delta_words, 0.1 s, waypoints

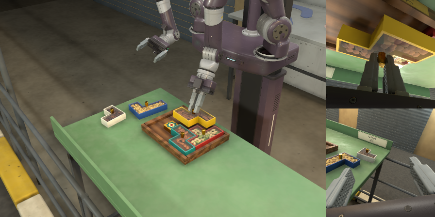R -97 661 1498, -54 7 -84, -78 -41 47, 94. L 94 717 1086, -34 81 -48, 81 0 -58, 14. Base. Camera 818, -2 55 84, 100 3 0

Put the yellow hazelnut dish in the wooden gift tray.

R right 0 tipaway 0 L down 1 tipaway 0 close 13 B501501500
